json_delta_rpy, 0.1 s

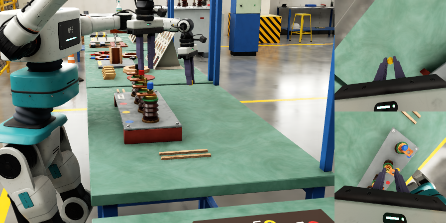R 424 14 236, 0 0 -100, -69 -72 0, 31. L 539 461 83, 10 -1 -99, -26 -96 -2, 21. Base. Camera 761 -1531 532, -16 95 -28, 99 17 0

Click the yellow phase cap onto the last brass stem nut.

{"right": {"position": {"x": -1.2, "y": -21.6, "z": 9.1}, "rotation": {"roll": 0.0, "pitch": 0.0, "yaw": 5.2}, "grip": 0.50}, "left": {"position": {"x": -7.8, "y": -26.2, "z": 10.4}, "rotation": {"roll": 0.0, "pitch": 0.1, "yaw": -2.0}, "grip": 0.00}}
